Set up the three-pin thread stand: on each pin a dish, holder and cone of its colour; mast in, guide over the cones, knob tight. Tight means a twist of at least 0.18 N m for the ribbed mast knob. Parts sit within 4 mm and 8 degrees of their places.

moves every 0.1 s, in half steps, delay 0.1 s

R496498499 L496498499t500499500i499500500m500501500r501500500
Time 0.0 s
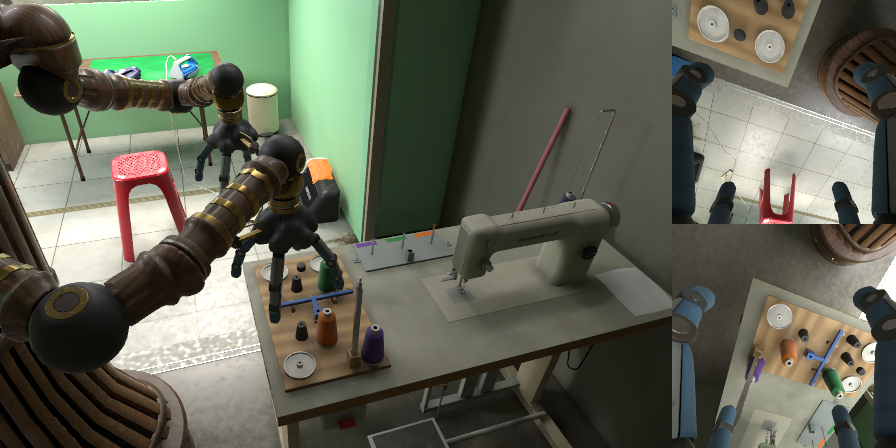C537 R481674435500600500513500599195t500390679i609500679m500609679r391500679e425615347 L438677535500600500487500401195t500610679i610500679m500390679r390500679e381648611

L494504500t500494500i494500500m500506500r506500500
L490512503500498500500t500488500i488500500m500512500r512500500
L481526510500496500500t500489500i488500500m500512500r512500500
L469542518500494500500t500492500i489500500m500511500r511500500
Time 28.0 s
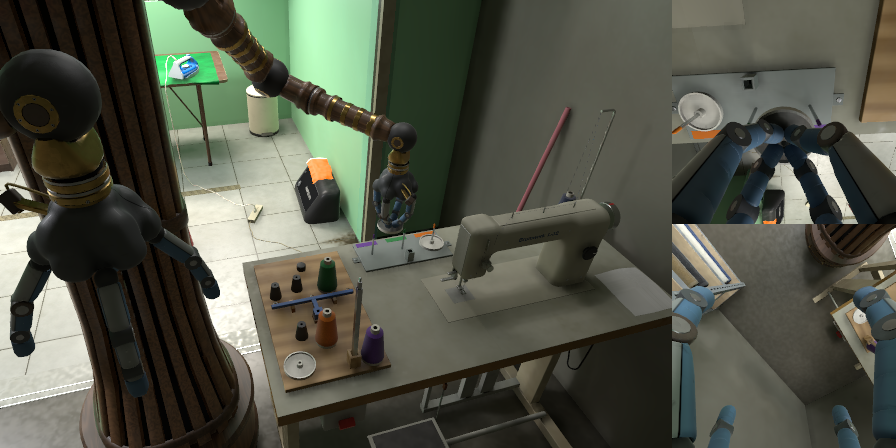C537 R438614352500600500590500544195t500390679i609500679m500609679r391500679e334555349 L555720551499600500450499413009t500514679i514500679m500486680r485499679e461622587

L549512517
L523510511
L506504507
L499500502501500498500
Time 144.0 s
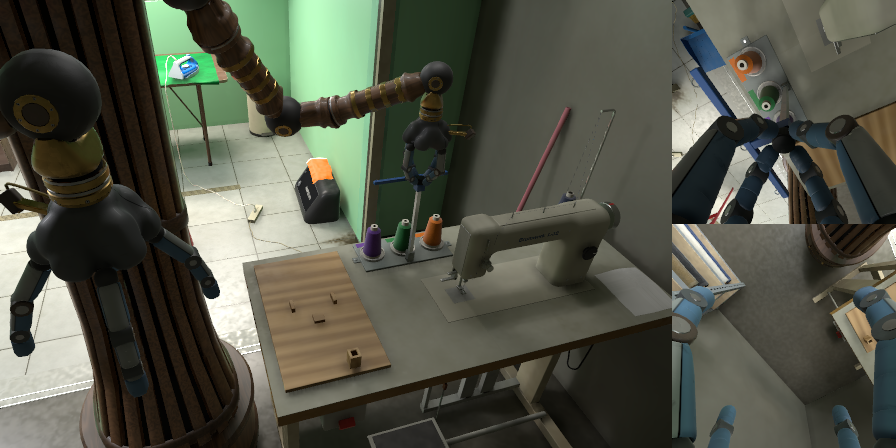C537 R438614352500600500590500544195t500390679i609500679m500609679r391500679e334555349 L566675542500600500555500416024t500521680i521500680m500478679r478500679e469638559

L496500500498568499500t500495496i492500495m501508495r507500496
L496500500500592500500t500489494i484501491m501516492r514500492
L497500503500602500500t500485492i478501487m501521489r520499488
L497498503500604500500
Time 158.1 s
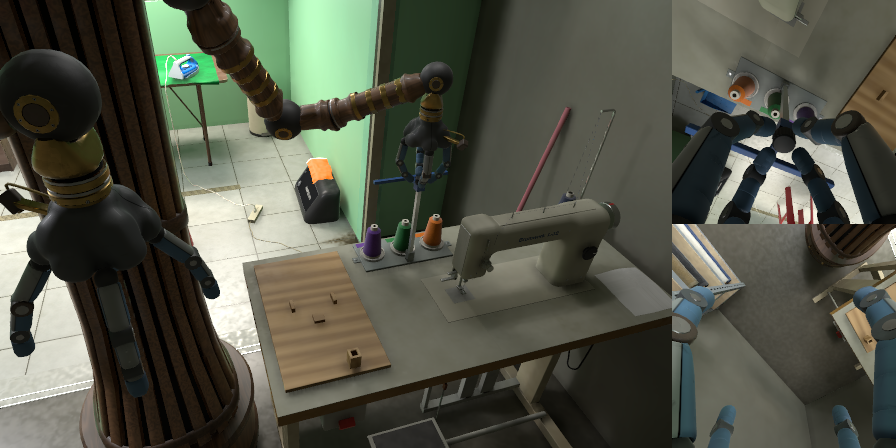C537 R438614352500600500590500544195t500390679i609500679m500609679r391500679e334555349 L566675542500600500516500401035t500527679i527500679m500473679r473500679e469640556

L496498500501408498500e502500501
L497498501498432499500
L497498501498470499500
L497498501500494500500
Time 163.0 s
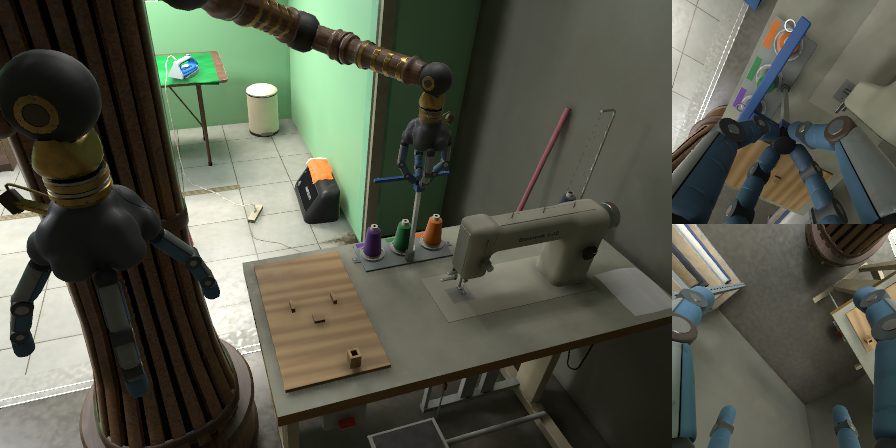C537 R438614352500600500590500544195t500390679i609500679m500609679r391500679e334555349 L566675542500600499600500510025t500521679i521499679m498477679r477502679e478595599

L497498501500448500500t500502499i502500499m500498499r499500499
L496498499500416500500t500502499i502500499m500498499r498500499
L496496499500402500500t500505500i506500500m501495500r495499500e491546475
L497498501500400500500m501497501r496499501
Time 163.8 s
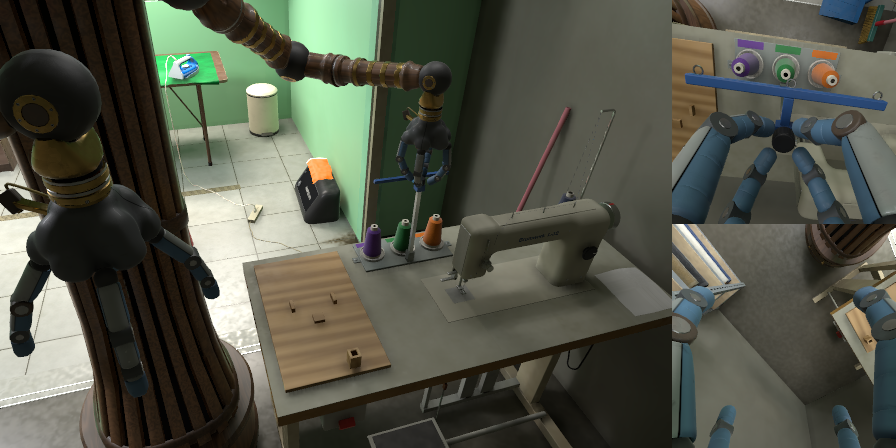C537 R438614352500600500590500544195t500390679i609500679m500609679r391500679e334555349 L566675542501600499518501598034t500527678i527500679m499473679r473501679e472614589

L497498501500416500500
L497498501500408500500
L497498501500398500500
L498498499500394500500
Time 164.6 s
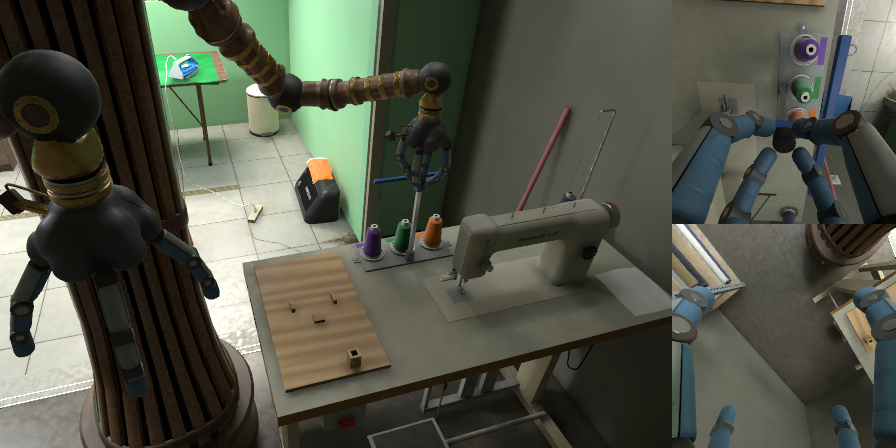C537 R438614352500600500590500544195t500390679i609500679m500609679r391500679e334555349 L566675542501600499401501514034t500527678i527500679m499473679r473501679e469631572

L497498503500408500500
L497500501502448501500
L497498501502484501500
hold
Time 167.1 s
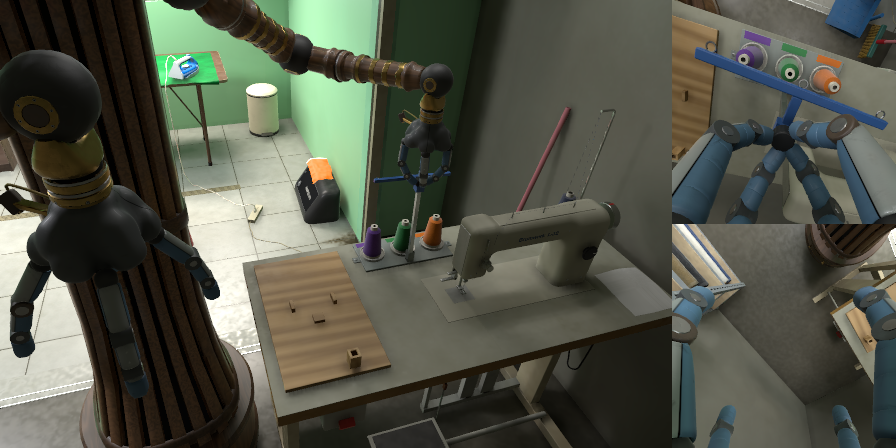C537 R438614352500600500590500544195t500390679i609500679m500609679r391500679e334555349 L567676540500600500525500597018t500522679i520491677m495484676r484496676e475609592

L497498501500496500500t499485491r510500494e507498498
Lt499484491m512511493e507500498
hold
Lt499483491i482517489m510510494r510501495
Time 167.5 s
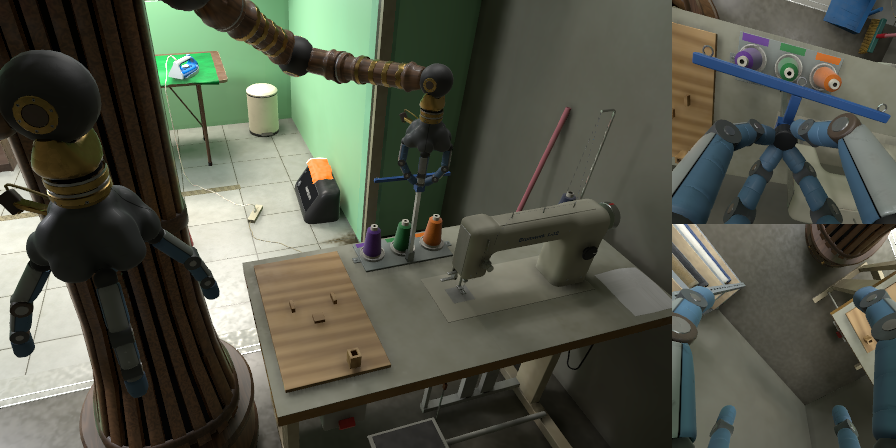C537 R438614352500600500590500544195t500390679i609500679m500609679r391500679e334555349 L567676540500600500525500597020t500524679i520494677m500484676r484495676e475609592

hold
Lt500489494i487508493m504506497r506501497
L497498503500500500500t500497499i497503499m501502499r502500499
L497498503500496500500t500501500i501500500m500499500r499500500
L496498505500492500500t500501500i502501500m501499500r499500500
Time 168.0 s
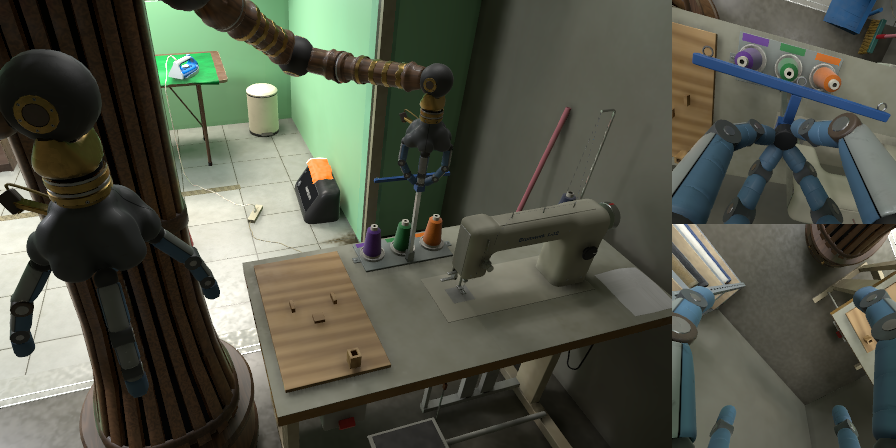C537 R438614352500600500590500544195t500390679i609500679m500609679r391500679e334555349 L567675540500600500523500597023t500526680i521492678m499483676r483496676e475609592

L495498507498484499500t500502500i502501500m501498500r498500500
L495498507498474499500i502501500m501497500r498500500
L495498507500472500500t500503500i503501500m501497500r497500500
L496496505500482500500t500501499r498500499
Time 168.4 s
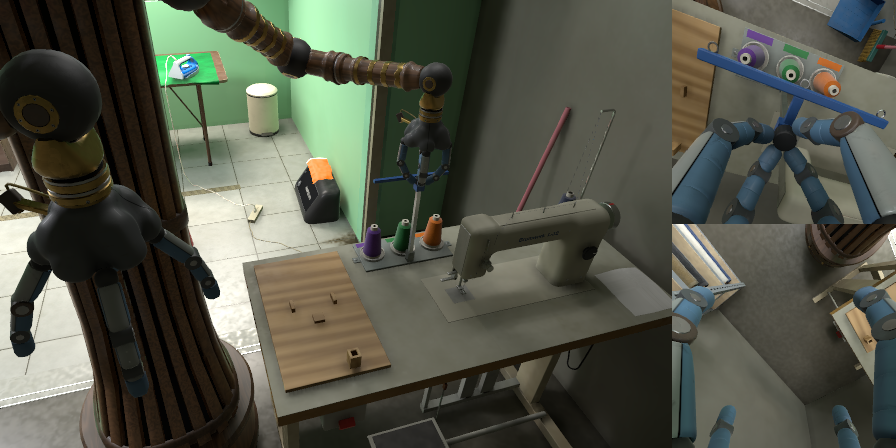C537 R438614352500600500590500544195t500390679i609500679m500609679r391500679e334555349 L566676541500600499509501600027t500527680i523493678m499481676r481495677e474611591

Lm501498499r498500499
L496498500r500500499
Lm500500499
Lm500501500r501500500
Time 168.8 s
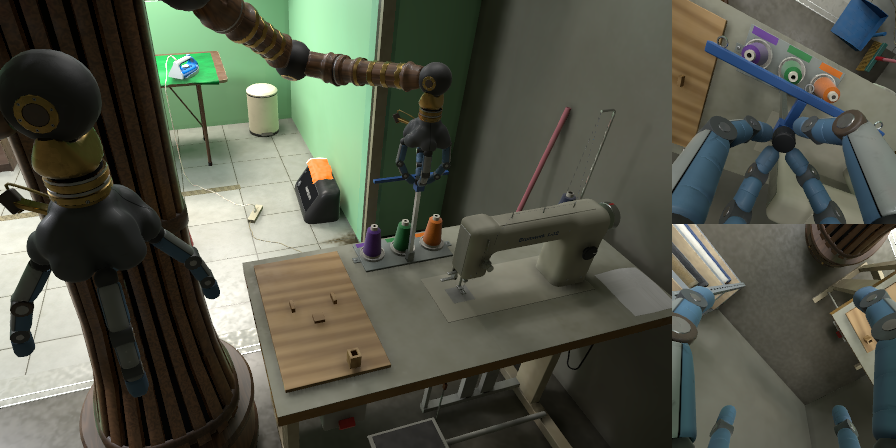C537 R438614352500600500590500544195t500390679i609500679m500609679r391500679e334555349 L566675542500600499504501600030t500528679i525494678m500478676r479495676e473611591

Lt500499500i501506501m500495503r495505503
Lt500495500i497506501m500499503r499505503
L497498501500502500500
L497498501500506500500t500495500i495502500m500503501r503501501
L497498501500510500500t500495500i495501500m500505500r504500500
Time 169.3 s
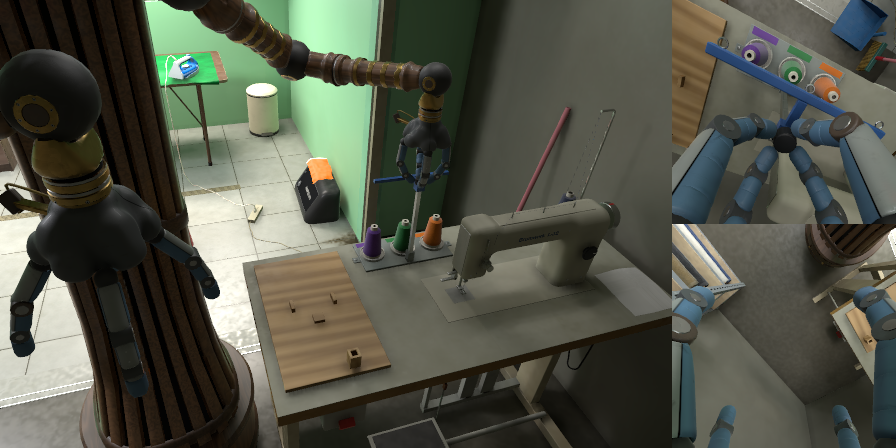C537 R438614352500600500590500544195t500390679i609500679m500609679r391500679e334555349 L566675542500600499506501600027t500523679i523499679m500477679r478500679e474611591

L497498501500518500500t500499500i500501500m500505500r500501500
L497500501500528500500t500499499i498501499m500502499r502500499
L497500501500536500500t500493496i490501495m500509495r510500495
L498498499501538498500t500487494i482501491m501515491r518499491e505496498
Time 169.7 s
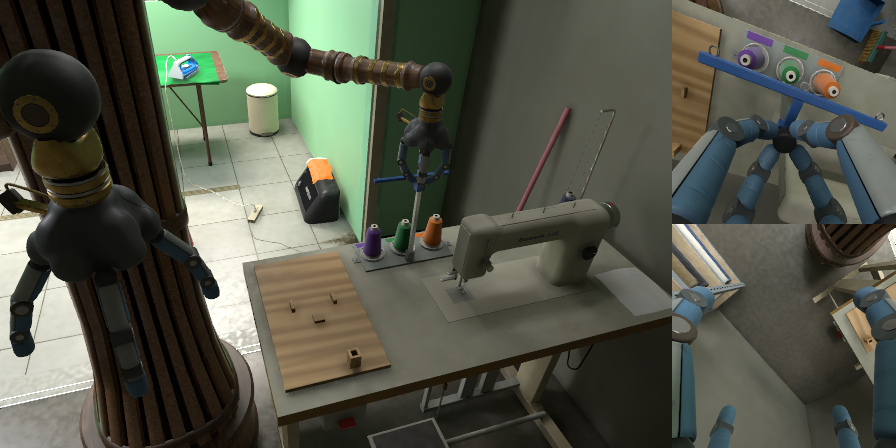C537 R438614352500600500590500544195t500390679i609500679m500609679r391500679e334555349 L566676542500600499522501598024t500523679i522499679m500479679r478500679e475608593

L498498499501536498500t500485492i479501488m501520488r522499488e501514487
L496498499500536500500m503520489
L496498500500536500500i481504489r521498488e508494501
L497496501500536500500m505520489r521496488
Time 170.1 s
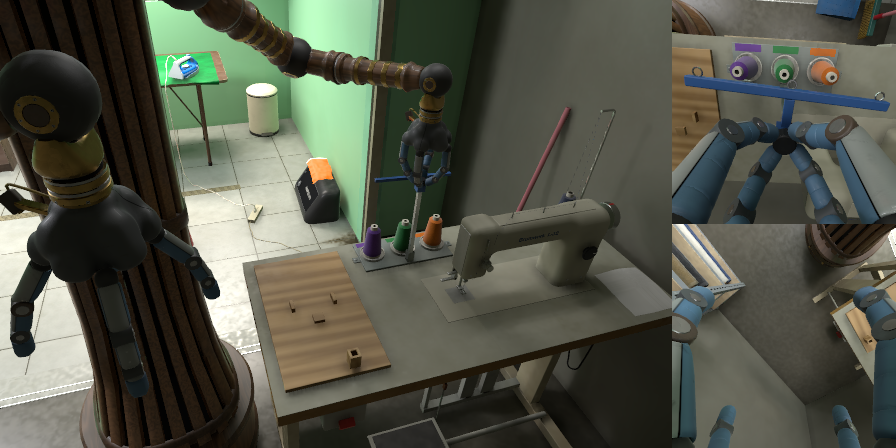C537 R438614352500600500590500544195t500390679i609500679m500609679r391500679e334555349 L566676541500600500548500588021t500520678i519497678m497480678r479502679e475609592

L497496501500530500500i482507490m507520489r521495488
L497498501500520500500e506500496
L497496503500514500500i482509490m510520488r521492488
L497496503500514500500i483510490r521491488e501508492
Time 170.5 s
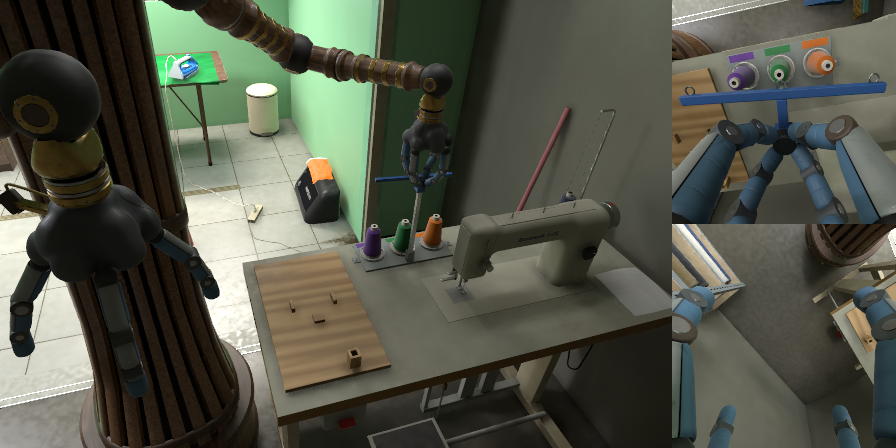C537 R438614352500600500590500544195t500390679i609500679m500609679r391500679e334555349 L566676541500600500563500577020t500520678i518495678m495480678r479504679e475608593

L497498503500514500500i483511490m511520488r521490488
L497496501500514500500t499488493i482513489m512520488r522490487e503508493
L497498501500496500500r521489488e505498498
Lt499488494i482514490m513520489r521488488
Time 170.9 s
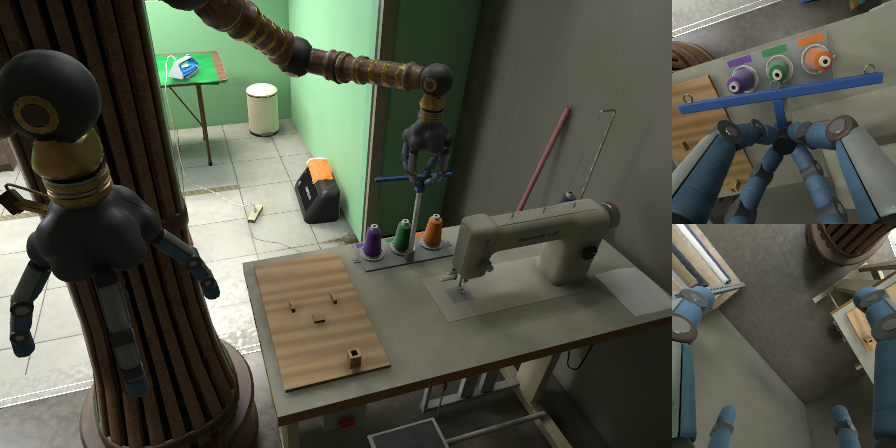C537 R438614352500600500590500544195t500390679i609500679m500609679r391500679e334555349 L567676541500600499569501572020t500520678i519495678m495480678r480504678e475609592

hold
Lt499487493i481515489r520487488
hold
L497498503t499494497i490504495m504510495r511496495
Lt500501500i500499500m500501500r500501500
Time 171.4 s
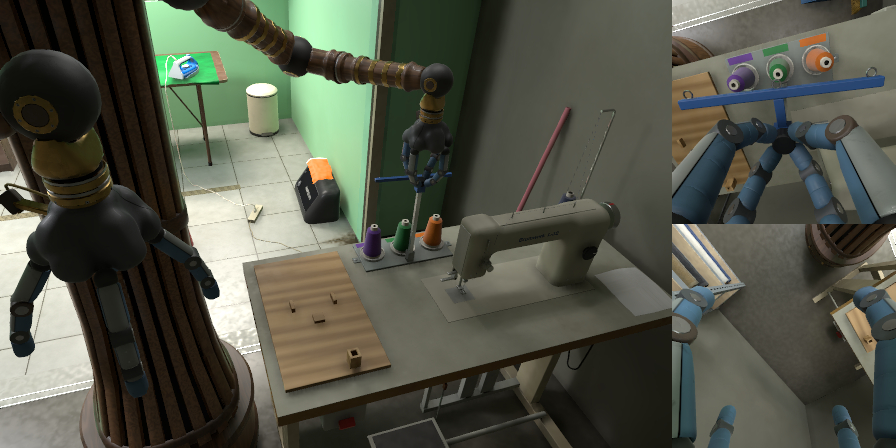C537 R438614352500600500590500544195t500390679i609500679m500609679r391500679e334555349 L567676541500600500566501575021t500520678i520494678m496479679r480504679e475609592

Li501500500m500499500r499500500
Lt500502500i502501500m501499500r499499500
Lt500502500i502502500m502498500r498498500
Lt500503500i503502500m501497500r498499500
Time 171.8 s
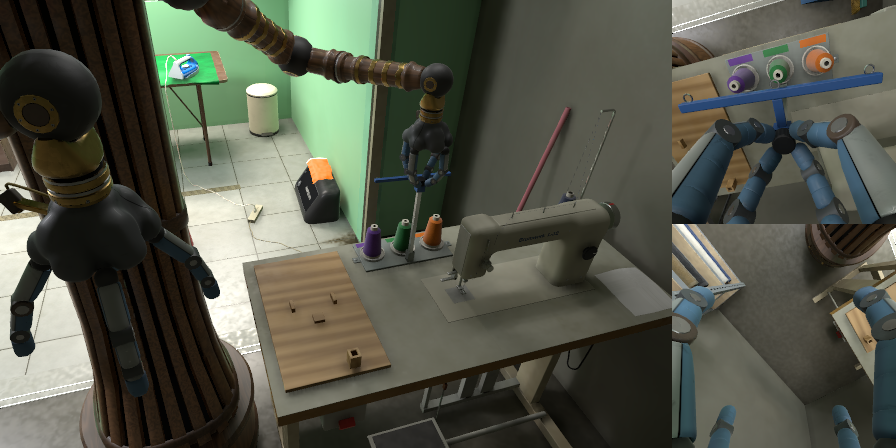C537 R438614352500600500590500545195t500390679i609500679m500609679r391500679e334555349 L566676541500600500566501575026t500523678i522494679m496478679r478504679e475609592

Li503501500m501497499r497499499
Li503501500
Li502502500m502498500r498498500
Lt500501500i501503500
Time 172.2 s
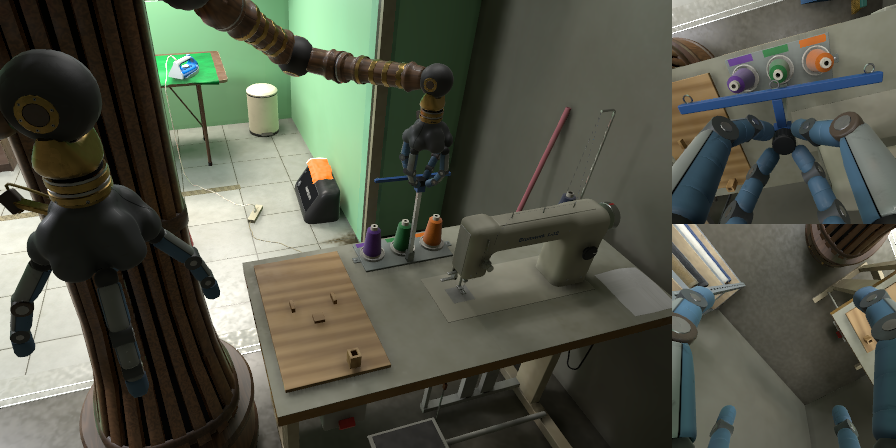C537 R438614352500600500590500544195t500390679i609500679m500609679r391500679e334555349 L566676541500600500567501575031t500526678i525498679m498474678r475501678e475609592

Li501503500m502499500r499498500
Lr499499500
Li501502500m501499500
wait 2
Lt500496500i496500500m501504500r504499500
hold
Lt500496500i495500500m500504500
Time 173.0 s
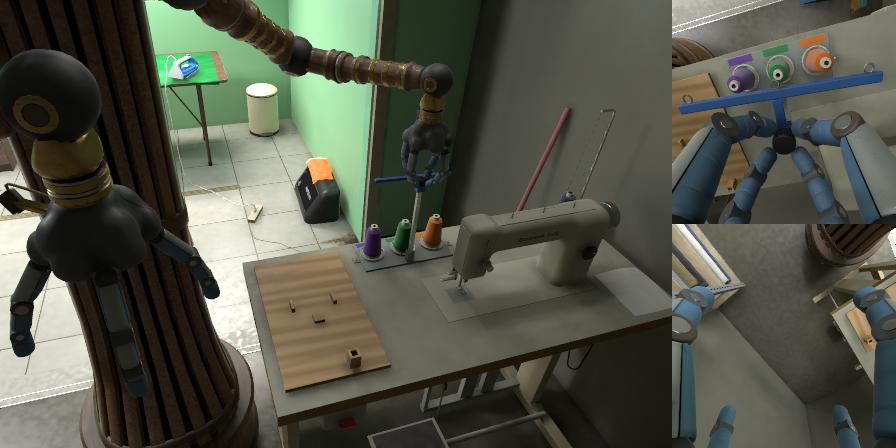C537 R438614352500600500590500544195t500390679i609500679m500609679r391500679e334555349 L566676541500600500566501575027t500523679i524500679m500476679r476500678e475609592

Lt500496500i495500500m500504500r504500500
Lt500496500i495500500m500505500r504500500
Lt500499499i498500499m500501499r501500499
Lt500495497i491500495m500509495r508500496
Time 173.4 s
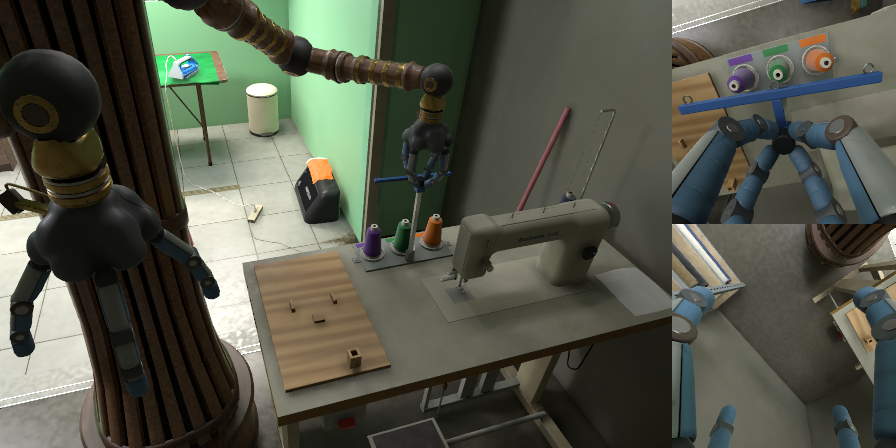C537 R438614352500600500590500544195t500390679i609500679m500609679r391500679e334555349 L566676541500600500566501575024t500521679i522500680m500478680r478500679e475609592

Lt500489493i484500490m500516490r515500491
Lt500486492i480500488m500520488r520500488
Lt500487493m500519489r519500489
hold
Lm500518490
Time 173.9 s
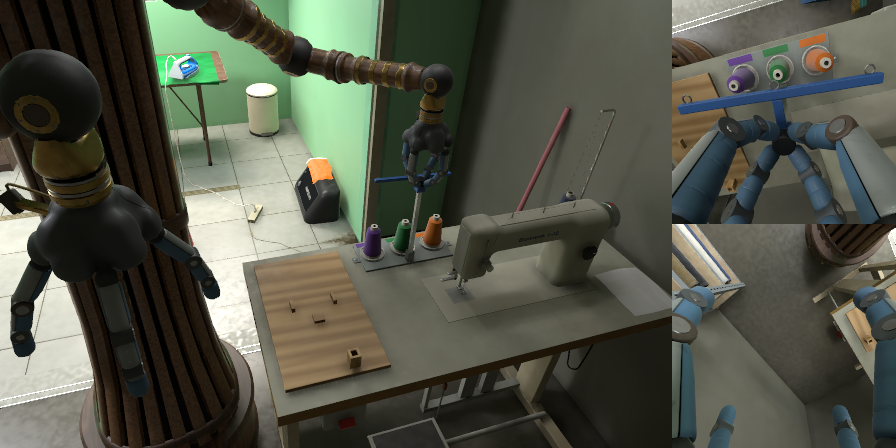C537 R438614352500600500590500544195t500390679i609500679m500609679r391500679e334555349 L567676541500600500566501575021t500520678i520500678m500479678r479500678e475609592

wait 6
L496494500
hold
hold
hold
L497496497500496500500
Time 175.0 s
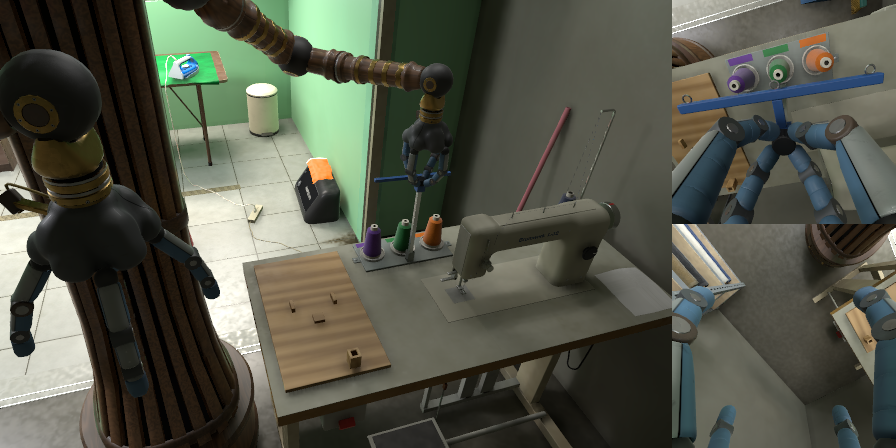C537 R438614352500600500590500544195t500390679i609500679m500609679r391500679e334555349 L566676541500600500566500575021t500520678i520500678m500479678r479500678e475609592

L498498493500490500500
L499498491500488500500
L498498493500490500500
L497498501500490500500
